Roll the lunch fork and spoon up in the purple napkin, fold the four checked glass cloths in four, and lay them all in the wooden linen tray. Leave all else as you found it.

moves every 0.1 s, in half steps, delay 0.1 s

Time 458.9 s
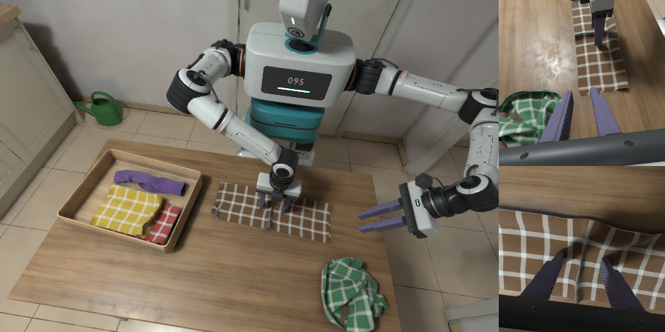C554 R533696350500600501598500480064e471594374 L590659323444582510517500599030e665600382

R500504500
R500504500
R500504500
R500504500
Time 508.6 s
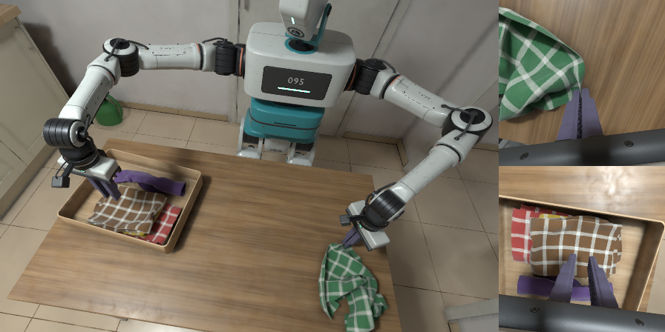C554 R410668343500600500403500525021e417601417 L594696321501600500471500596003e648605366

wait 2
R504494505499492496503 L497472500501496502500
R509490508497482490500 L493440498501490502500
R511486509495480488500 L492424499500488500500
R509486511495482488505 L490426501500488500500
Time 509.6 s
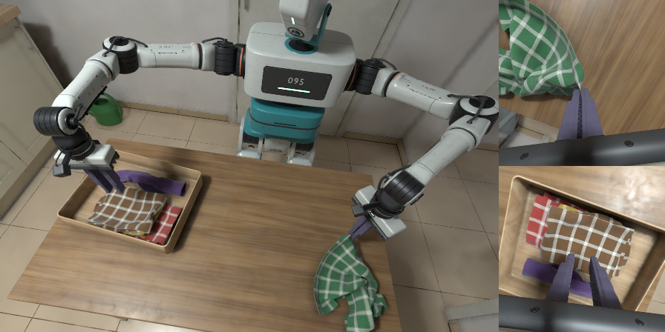C554 R414663346513599497401513502026e415602422 L590672321499600501454499589003e648594369

R509486511495480488500 L487442506501470502500
R510488512495482488500 L487442506501470502500
R509490511495482488500 L485444507501472502500
R509492511494482490503 L484446509501472502500
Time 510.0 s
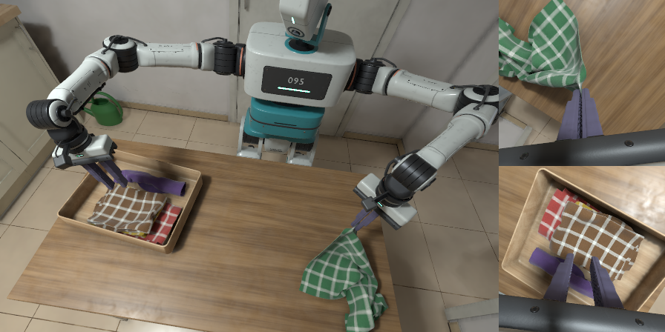C554 R416660348523597496403522487029e414603425 L587659322497600501435497576003e647588370

R512492511492484488500 L484448509501470502500
R513492512490484488500 L484448509501470502500
R513494512490486488500 L482450510500472503500
R513496512488486486500 L481452511501472504500
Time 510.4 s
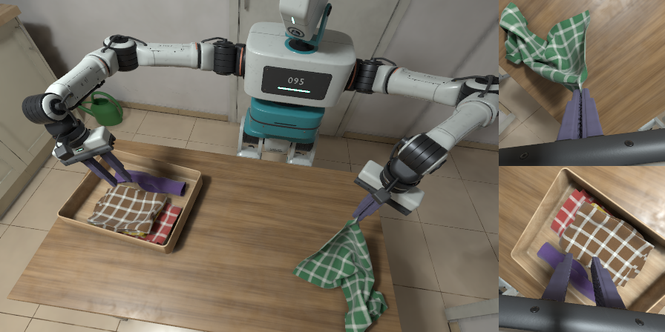C554 R418658351532595492408529473032e412605429 L584648324496600501419496559003e645583371

R512498511488486486500 L479454513501470504500
R513498512490486488504 L479454513500470503500e492472512
R515496511490484488500 L480456514500472503500e492470512
R515496511488484486505 L480454514501472504500
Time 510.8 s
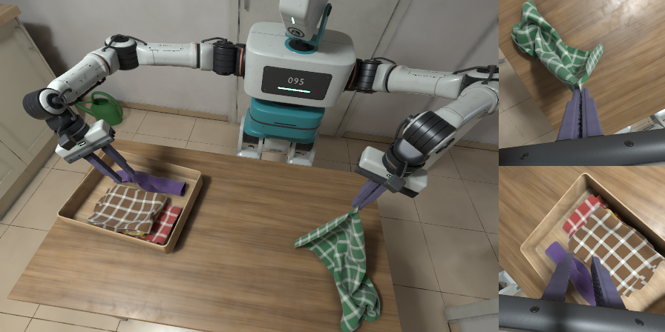C554 R421658354542590489415534460032e411607434 L579637327493600499408494540003e643578374

R513496512488486486500 L479454513501472504500
R513496512488486486507 L479456513500470503500
R513496512488486486500 L479456513500470503500
R513496512490486488500 L479454513498472504500
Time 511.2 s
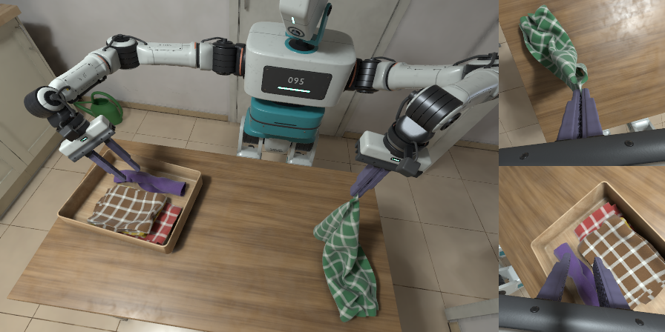C554 R424657356552584486424539448039e411609437 L575627330490600497402491518003e641572376

R512496514490486488500 L480454514498472504500
R513496515488486486503 L479454515501472504500
R513494515487484488500 L475456516501472504500
R513494512487484488500 L474456519501470504500
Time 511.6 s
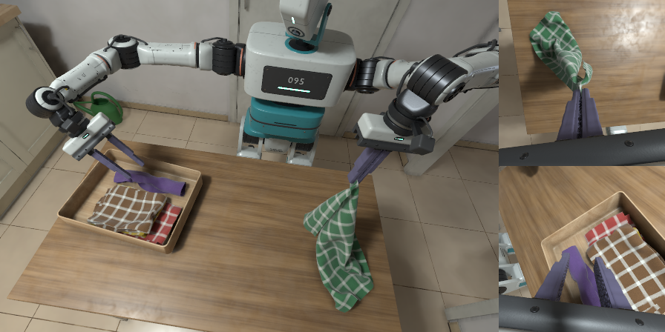C554 R427656359562577485434540436042e410610440 L570617333488599495401488497003e638567378

R513496512488486486500 L473454521502470506500
R513496515490486488500 L471454522504472507500e481472518
R513496515490486488500 L470456523504472507500
R514496514488486486504 L468454524504472507500
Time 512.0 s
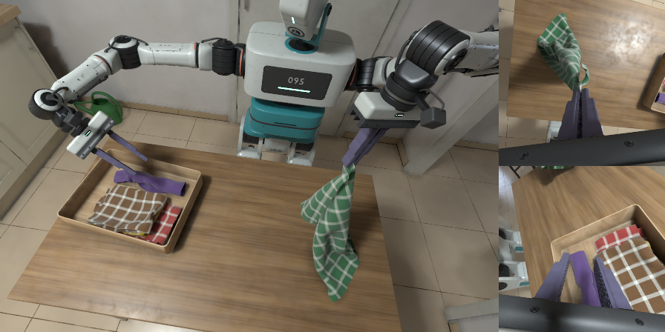C554 R430655362570570486446539426042e410612442 L564607338485599494405484474003e634561382

R514498514488488486500 L467454526502472506500
R516500515487490488506 L468454524502472506500
R517502514484492487500 L470454526504472507500
R519502513483492486500 L470454526502472509500
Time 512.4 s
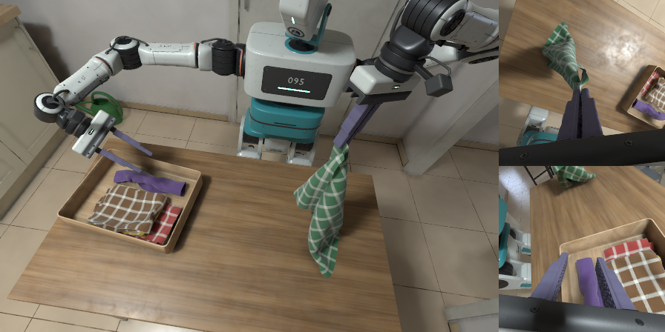C554 R434654366578561486457536417048e410613445 L556597343482598492414480454003e629556386

R517502514483494486500 L468456524502472509500
R519502516483494486503 L467456526504472507500
R519502516483494486500 L467456526502472506500
R519502513483494486500 L467456526502472506500
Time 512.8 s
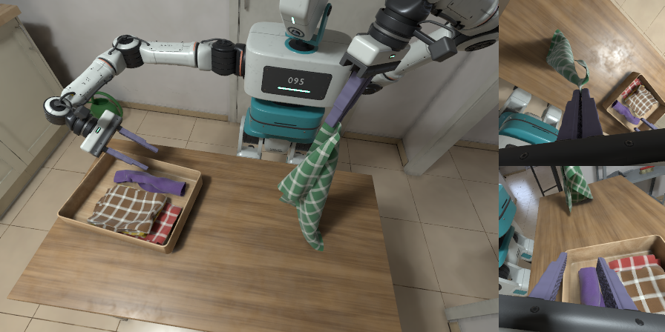C554 R438655369585550482465529411051e410615450 L549587349478597490427476436003e624551390

R519502516484494487500 L464458528504472507500
R519502516484492487504 L462460530505472509500
R517502514483492486500 L459462532505474509500
R517504514483494486500 L456462532505474509500
